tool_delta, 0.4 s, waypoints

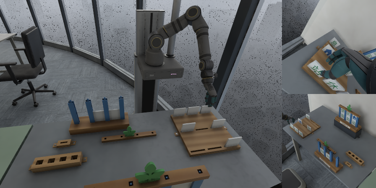R 405 529 685, -2 100 -1, 18 -1 -98, 31, tips 13 18 105, 17 61 105, 4 61 106. Base. Camera 625, 1 57 82, 100 -2 0

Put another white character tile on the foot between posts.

R499500507500500500491t500506500i500495500m500494500 B500500500
